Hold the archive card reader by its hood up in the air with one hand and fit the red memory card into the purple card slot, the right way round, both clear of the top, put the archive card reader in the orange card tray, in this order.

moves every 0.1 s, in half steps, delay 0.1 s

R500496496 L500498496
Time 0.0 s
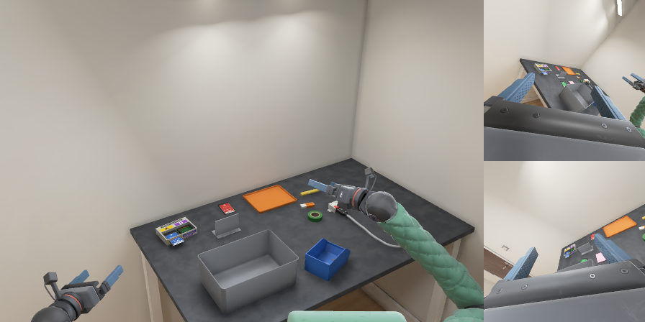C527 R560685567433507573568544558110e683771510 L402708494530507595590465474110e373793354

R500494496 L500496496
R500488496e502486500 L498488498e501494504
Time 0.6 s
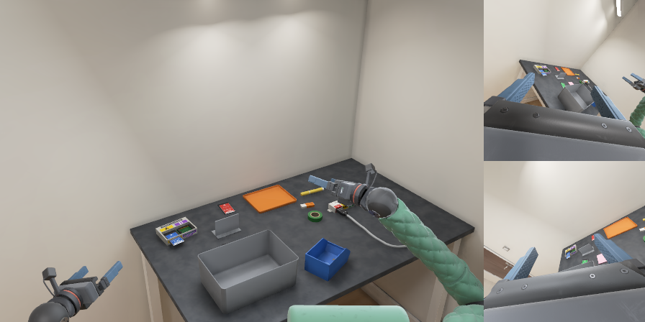C527 R560679567433507573568544558110e683765510 L402702494530507595590465474110e372788355

R498444498e504440502 L500446498e501452508
R500438496e504436502 L500440496e499450508
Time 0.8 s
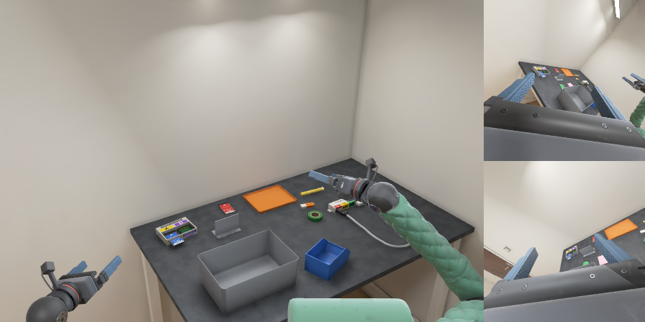C527 R560675567433507573568544558110e683763510 L403699494530507595590465474110e372786355

R500442496e504440502 L499444496e499452506
R500448496e502448500 L499450496e501456506
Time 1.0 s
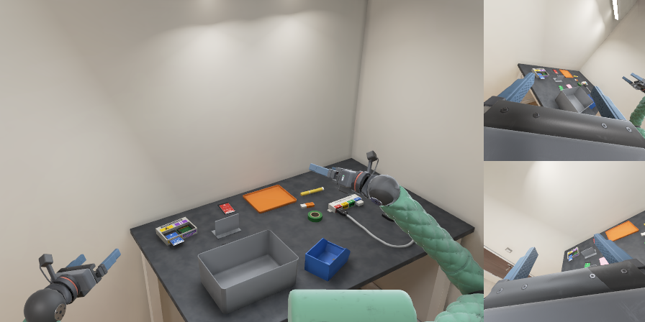C527 R560669567433507574568544558110e683756511 L403693494530507595590465474110e372780355

R498454498e502452500 L500454498e501458504
R499452496e502450500 L500452498e501456504
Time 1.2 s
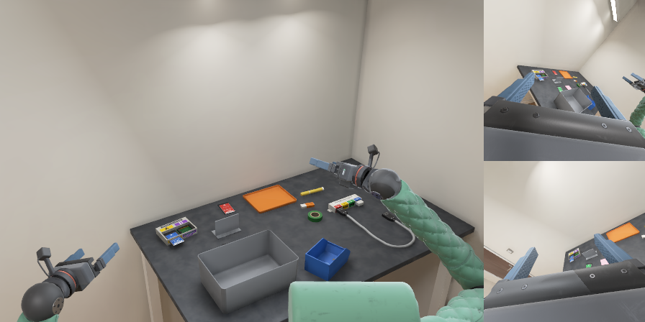C527 R560665567433507573568544558110e683751511 L402688494530507595590465474110e372775355

R500452496e502450500 L500450496e501456504
R500450496e502450500 L499452496e501458504
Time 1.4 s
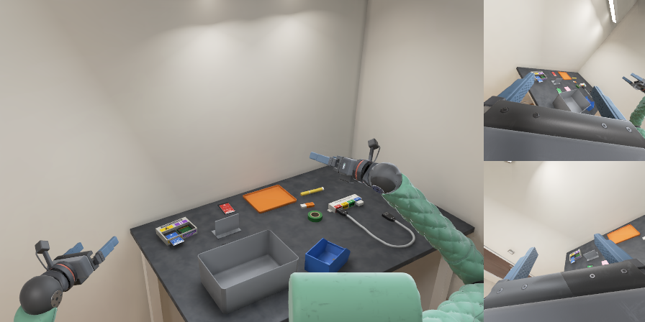C527 R560660567433507573568544558110e683746511 L403683494530507595590465474110e372770355

R500448496e502446502 L499450496e501456506
R500452496e502450500 L499454496e501460504
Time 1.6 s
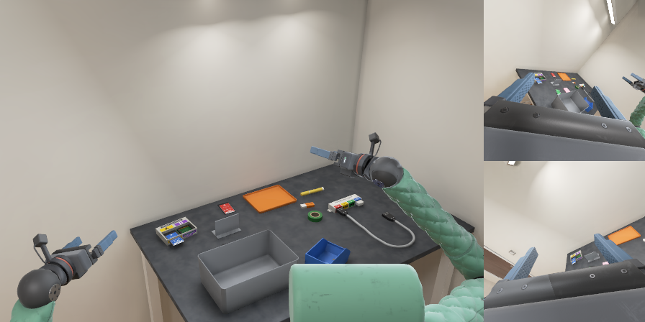C527 R560655567433507573568544558110e683742511 L402678494530507595590465474110e372766355

R500456496e502456500 L500456496e501462504
R499456496e500454500 L500456496e503462504
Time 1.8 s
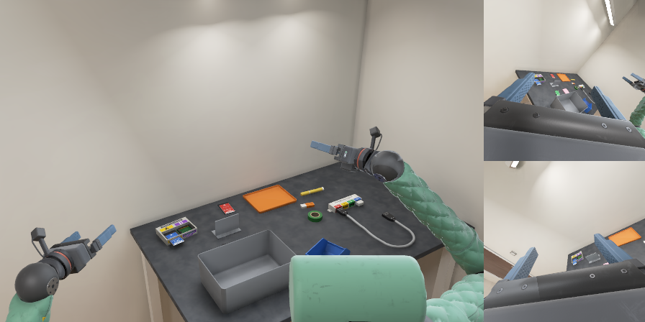C527 R560651567433507573568544558110e683737511 L402674494530507595590465474110e372761355

R499454496e500452500 L500454496e503460504
R500448496e502446500 L500450498e501454506
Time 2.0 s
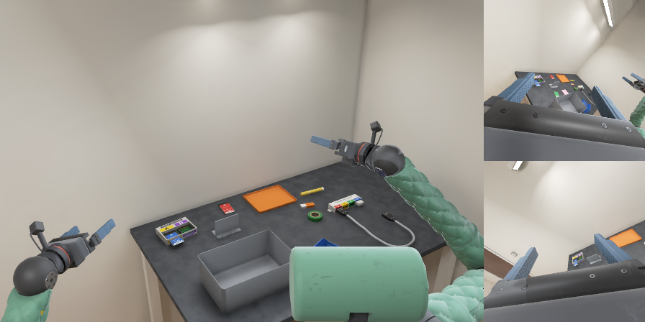C527 R560645567433507573568544558110e683731511 L402668494530507595590465474110e372755355

R500448496e502446500 L498448498e499454506
R500448496e502446502 L499450496e501456506
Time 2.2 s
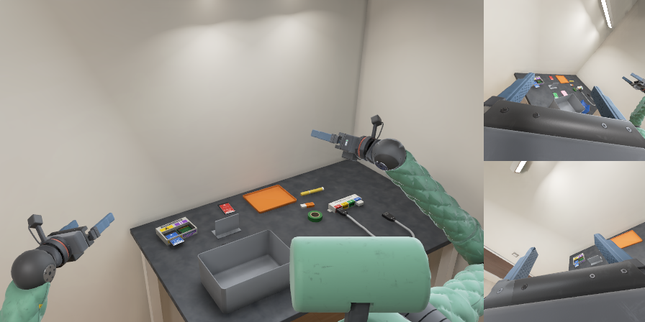C527 R560641567433507574568544558110e683728511 L403665494530507595590465474110e372752355

R500452496e502448500 L499452496e501458504
R500454496e502452500 L500456496e501460504
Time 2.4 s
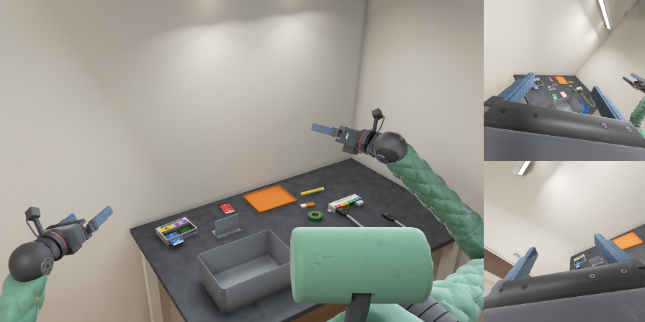C527 R560635567433507574568544558110e683721511 L402659494530507595590465474110e372745355

R499456496e502454500 L500456496e501462504
R499454496e500452502 L500456496e503462506
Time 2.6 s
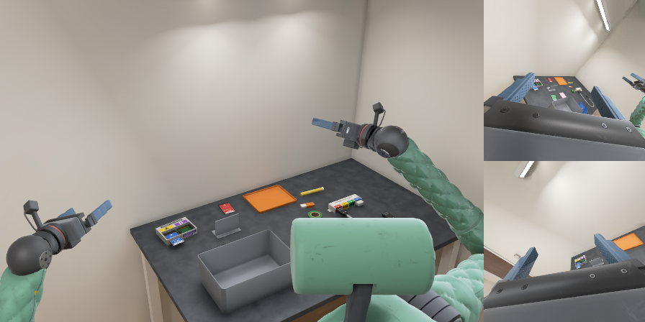C527 R560632567433507573568544558110e683719511 L402656494530507595590465474110e372743355

R500454496e502450500 L499454496e503460506
R500452496e502450500 L499452496e501458506
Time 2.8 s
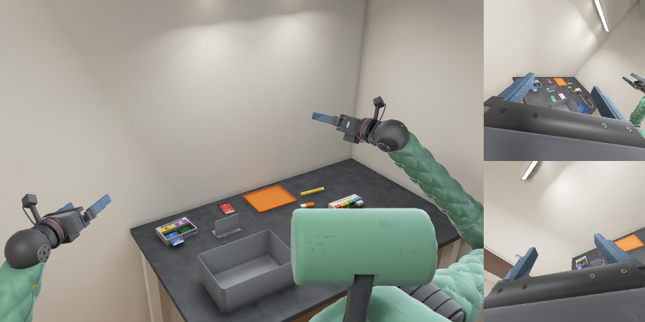C527 R560628567433507573568544558110e683715511 L402651494530507595590465474110e372738355

R500452496e502450500 L500454496e501458506
R500456496e500456500 L500458496e503460504
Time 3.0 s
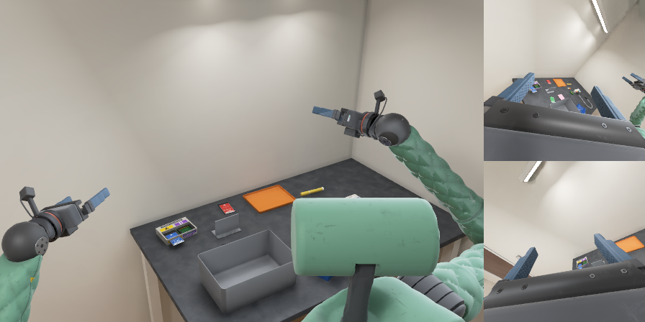C527 R560623567433507573568544558110e683710511 L402647494530507595590465474110e372734355

R500464496e498466498 L500466496e506466501
R499476496e498476500 L499476496e504476500
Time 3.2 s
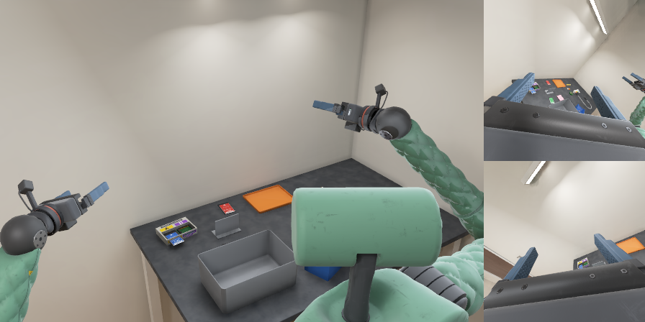C527 R560619567433507573568544558110e683706511 L403643494530507595590465474110e372729355

R499484496 L498486498e501488504
L498494498
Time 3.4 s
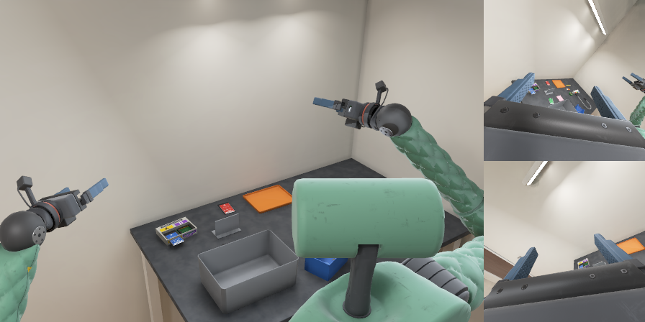C527 R560618567433507573568544558110e682704510 L402641494530507595590465474110e373726354

hold
hold
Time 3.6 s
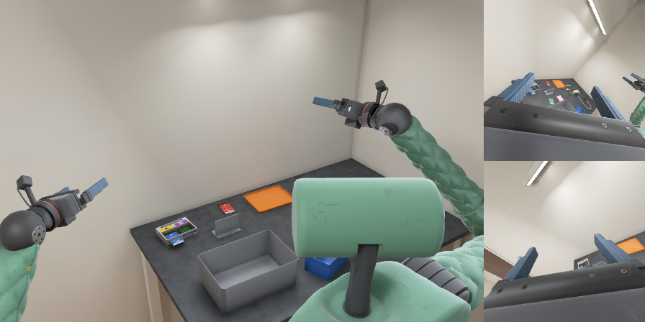C527 R560617567433507573568544558110e683704510 L402641494530507595590465474110e373726354

hold
hold
B503496498
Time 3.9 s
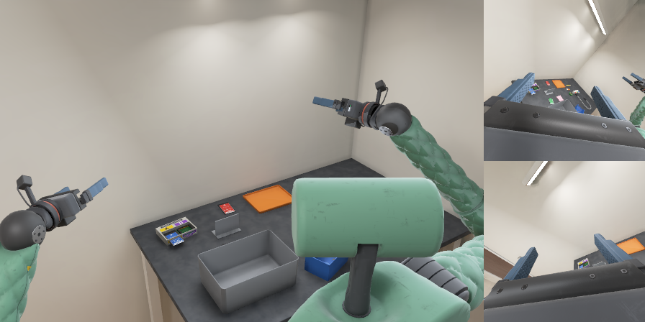C527 R560617567433507573568544558110e683703510 L402641494530507595590465474110e372726354

B508490493
B514483488
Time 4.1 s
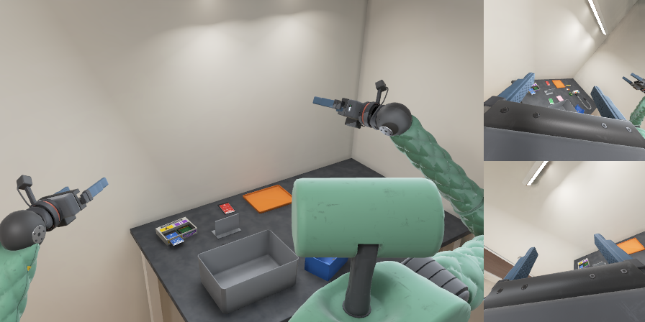C527 R560617567433507574569544558110e683703511 L403640494530507595590465474110e373726355

B520476484
B526468480
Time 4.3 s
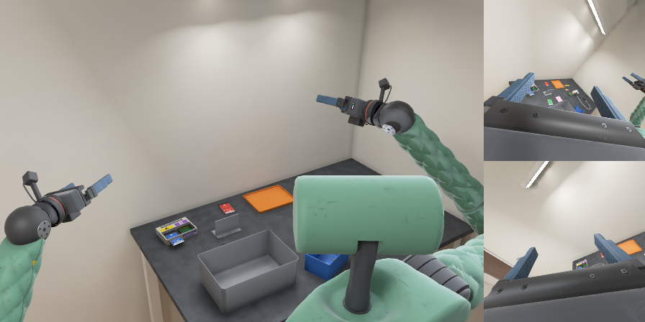C527 R564616570434507575570543557110e686703513 L405640500532507595589465473110e373726362

B530462475
B534457472
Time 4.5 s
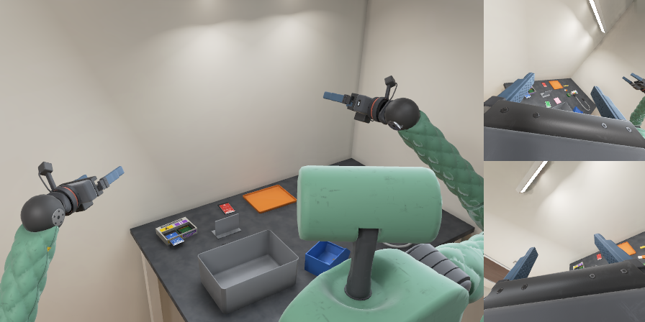C527 R571617579436507577571544555110e692703517 L411641512534507594589465470110e375726375

B537453469
B539450467
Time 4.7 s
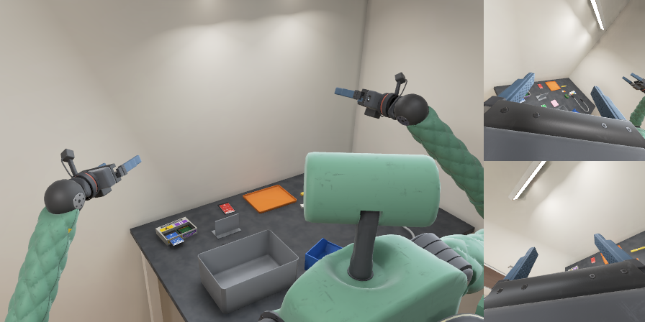C527 R583617589439507579573544552110e701703522 L419641529538507592587465467110e378726393

B541448465
L502496496 B541448466
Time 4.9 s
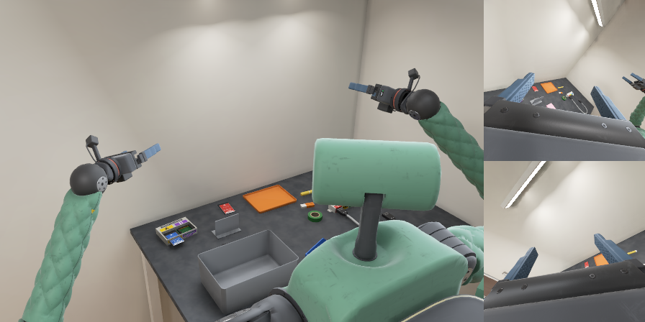C527 R596617599443507582576544549110e711703527 L431641547542507590586465463110e383726413

B541447465
B539450467
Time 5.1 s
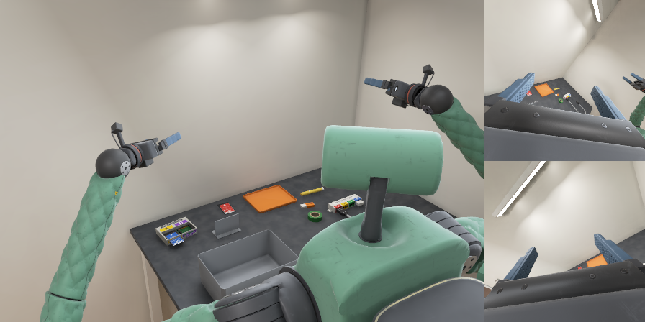C527 R611617610447507584578544545110e722703532 L443640566547507588584465458110e389726434

B537453469
B534457472
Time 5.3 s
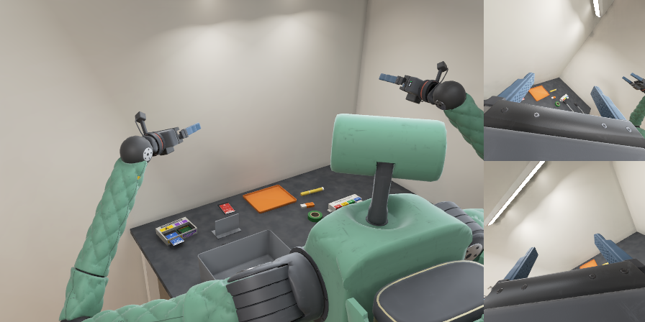C527 R630618622452507587580544540110e737704538 L460641588552508585581465454110e398726463

B530462475
B525469479
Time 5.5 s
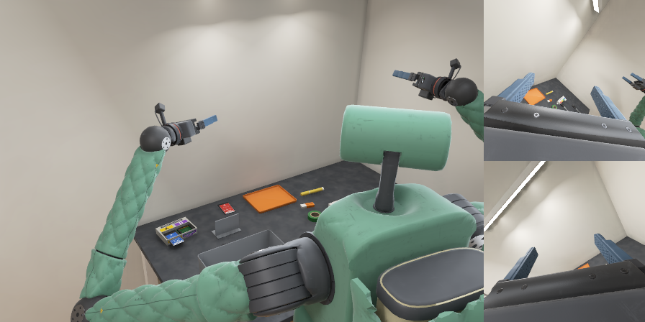C527 R642617629455507589582544537110e746703541 L471640602555507583580465451110e404726478

B520475483
B514483489
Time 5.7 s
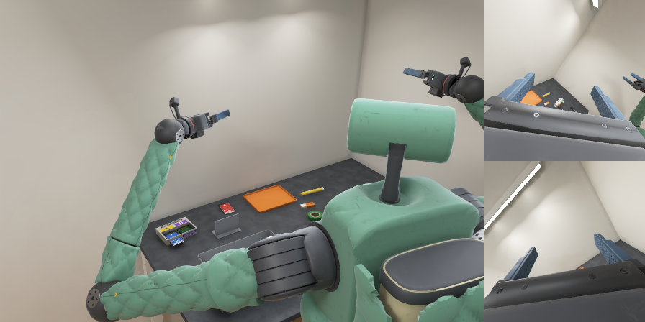C527 R650617633457507590583544536110e750703542 L477641610557507582578465449110e407726484

B508490494
hold
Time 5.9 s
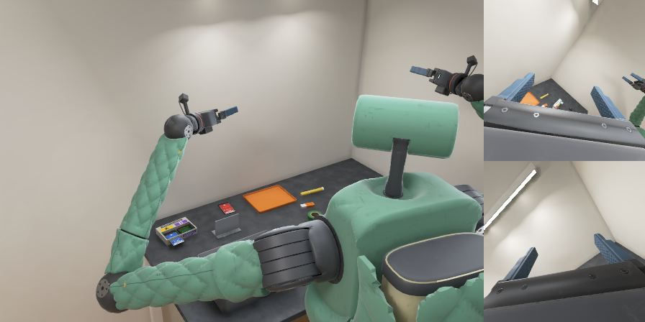C527 R656617637459507591583544534110e755703544 L484640617558507581577465447110e411726493

hold
hold
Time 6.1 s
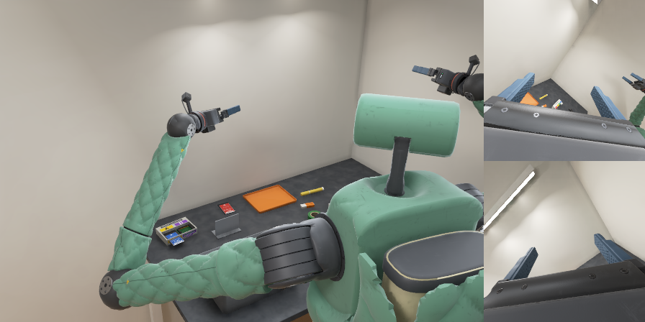C527 R657617637459507591583544534110e755703544 L484640617559507581577465447110e411726493

hold
hold
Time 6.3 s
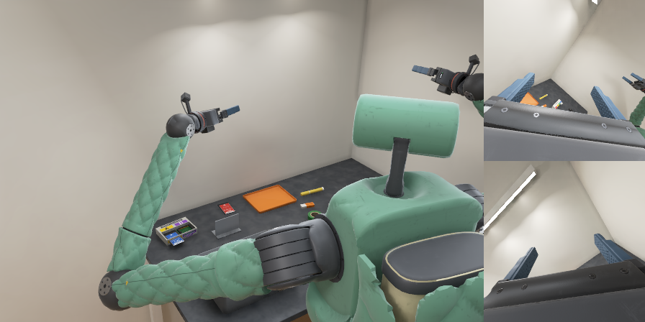C527 R656617636459507591583544534110e755703544 L484640616559507581577465447110e411726494

hold
hold
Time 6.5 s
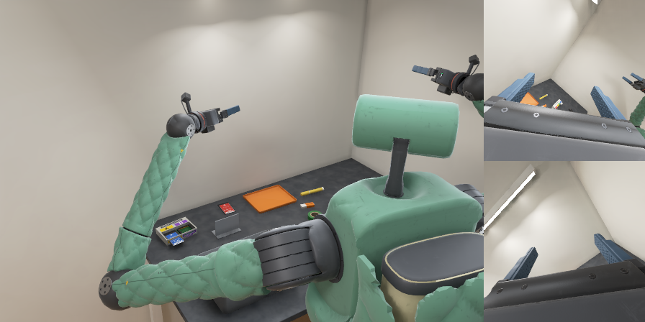C527 R657617637459507591583544534110e755703544 L484640617559507581577465447110e411726494

hold
hold
